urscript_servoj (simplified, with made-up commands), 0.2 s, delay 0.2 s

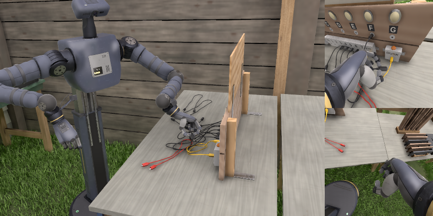R joints -32 84 17 125 76 -55 48, 386 -328 192, -26 33 -91, 95 -8 -30, 13, tips 18 27 106, 17 67 108, 6 43 74, -10 40 66, -21 39 60. L joints 55 26 -75 90 13 -90 137, 635 140 133, 45 -22 -86, -42 -91 1, 2, tips 17 -35 107, 23 -58 110, 7 -45 62, -10 -43 55, -22 -42 50. Torso joints 784. Base. Camera 1512 -835 828, -69 62 -38, 68 73 -5
right: servoj([-0.5571, 1.4742, 0.2905, 2.1886, 1.3192, -0.9665, 0.8390])
right: rq_move(219)
right: set_thumb([0.018, 0.027, 0.106])
right: set_index([0.017, 0.067, 0.108])
right: set_middle([0.006, 0.043, 0.074])
right: set_ring([-0.010, 0.040, 0.066])
right: set_little([-0.021, 0.039, 0.060])
left: servoj([0.9591, 0.4566, -1.3029, 1.5735, 0.2308, -1.5694, 2.3832])
left: rq_move(251)
left: set_thumb([0.017, -0.035, 0.107])
left: set_index([0.023, -0.058, 0.110])
left: set_middle([0.007, -0.045, 0.062])
left: set_ring([-0.010, -0.043, 0.055])
left: set_little([-0.022, -0.042, 0.050])
set_torso([0.784])
set_base([0.000, 0.000, 0.0000])

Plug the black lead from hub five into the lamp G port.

right: servoj([-0.5596, 1.4571, 0.3011, 2.1869, 1.3187, -0.9787, 0.8262])
right: rq_move(220)
right: set_middle([0.006, 0.044, 0.074])
right: set_ring([-0.010, 0.041, 0.066])
left: servoj([0.9599, 0.4523, -1.3040, 1.5737, 0.2289, -1.5745, 2.3843])
left: rq_move(255)
left: set_thumb([0.019, -0.047, 0.101])
left: set_index([0.021, -0.045, 0.101])
left: set_middle([0.007, -0.045, 0.063])
left: set_ring([-0.011, -0.044, 0.055])
set_base([0.000, 0.000, -0.0330])
